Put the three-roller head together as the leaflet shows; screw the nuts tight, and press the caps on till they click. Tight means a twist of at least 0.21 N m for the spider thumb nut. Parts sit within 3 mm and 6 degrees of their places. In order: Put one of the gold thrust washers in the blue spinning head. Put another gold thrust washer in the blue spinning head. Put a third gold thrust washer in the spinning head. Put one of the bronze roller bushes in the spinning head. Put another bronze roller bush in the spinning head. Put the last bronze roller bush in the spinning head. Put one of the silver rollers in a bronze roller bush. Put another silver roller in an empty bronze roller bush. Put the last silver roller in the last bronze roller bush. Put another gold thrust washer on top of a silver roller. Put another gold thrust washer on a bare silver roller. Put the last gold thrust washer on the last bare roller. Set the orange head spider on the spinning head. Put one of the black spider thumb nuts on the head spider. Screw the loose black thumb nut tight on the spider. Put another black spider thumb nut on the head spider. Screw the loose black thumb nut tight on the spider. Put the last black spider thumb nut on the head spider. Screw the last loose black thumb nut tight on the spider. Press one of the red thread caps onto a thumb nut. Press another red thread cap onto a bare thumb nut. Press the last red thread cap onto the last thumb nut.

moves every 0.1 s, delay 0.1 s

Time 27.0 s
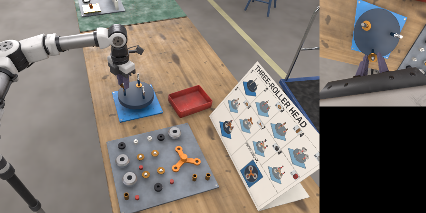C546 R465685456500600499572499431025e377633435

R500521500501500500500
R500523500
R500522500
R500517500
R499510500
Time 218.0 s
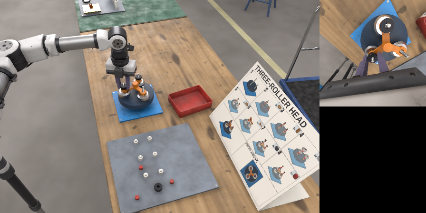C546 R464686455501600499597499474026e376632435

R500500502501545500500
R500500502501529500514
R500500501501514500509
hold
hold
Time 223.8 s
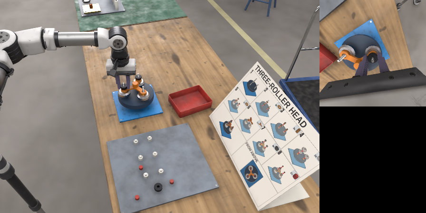C546 R464686456500600500400500508027e377623434

R500500501500560500500
R500500501500561500500
R500500501501561500500
R500500501501560500500
R500500501501560500500e498509501
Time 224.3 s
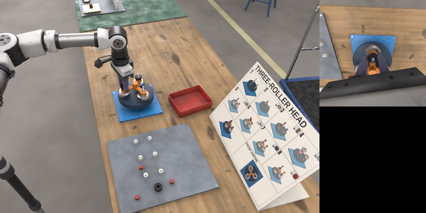C546 R465687456500600499457501590027e377626435

R500500501500560500500
R500500501500561500500
R500500501501560500500
R500500501501560500500
R500501501501560500500
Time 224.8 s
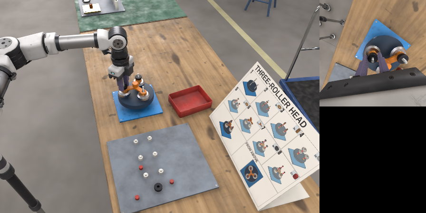C546 R465687456500600499555500583027e376630435

R500501501501561500500
R500501501501561500500
R500501501501561500500
R500501501500560500500
R500501501500560500500
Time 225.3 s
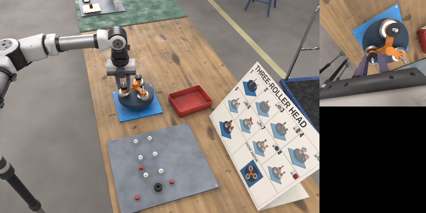C546 R465687456501600500600499494027e376631435

R500501501501558500500
R500501501501545500500
R500501501501530500514
R500501501500514500509
R500500501500505500500
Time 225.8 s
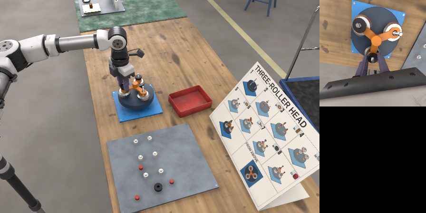C546 R465687456501600499562499422027e376632435

hold
hold
hold
hold
hold
R500501500500478500500e499503500
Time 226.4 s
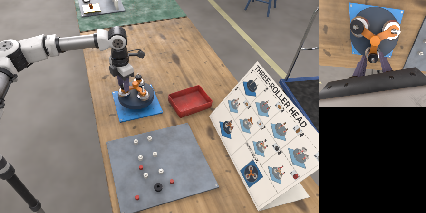C546 R465687456501600499559499419036e376632435

R500501500500456500500
R500500500500443500500
R500500500500443500500
R500500500500443500500
R500500500499443500500
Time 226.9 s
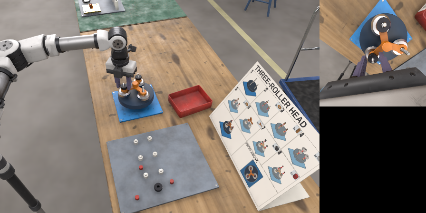C546 R465687456500600500598500483036e376632435

R500499500499442500500
R500500499500442500500
R500500500500443500500
R500500500500443499500
R500500500500442499500
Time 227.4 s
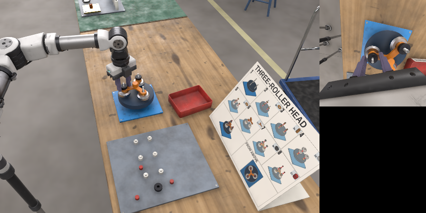C546 R465687456500600500569500573036e377630435

R500500499500442500500
R500500500500443500500
R500500500500443500500
R500500500500443499500e499500500
R500500500500442499500
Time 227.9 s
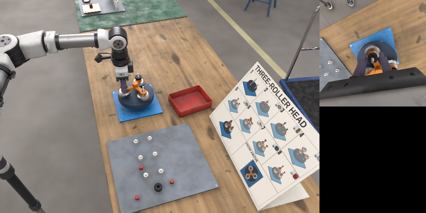C546 R464687456500600500476500597036e377627435

R500500500500442499500
R500500500499442500500
R500499500499443500500
R500500500500443500500
R500500500500443500500
